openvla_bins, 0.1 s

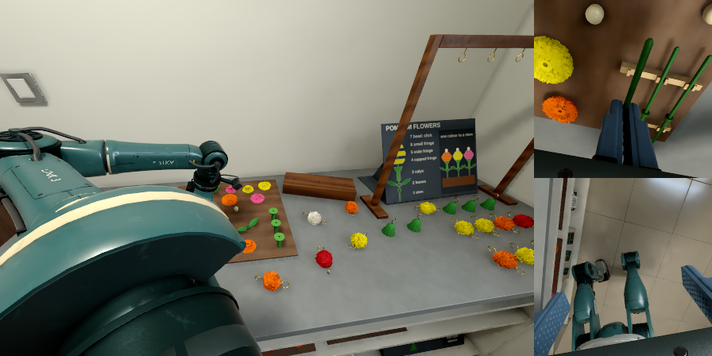R 380 104 59, 0 85 53, 58 44 -69, 110. L -203 117 586, -34 82 47, 14 53 -83, 4. Base. Head 55 32. Camera 493, 0 -84 -54

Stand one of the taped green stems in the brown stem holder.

128 128 128 128 128 128 255 144 118 128 130 133 117 4 128 128 128 128 128
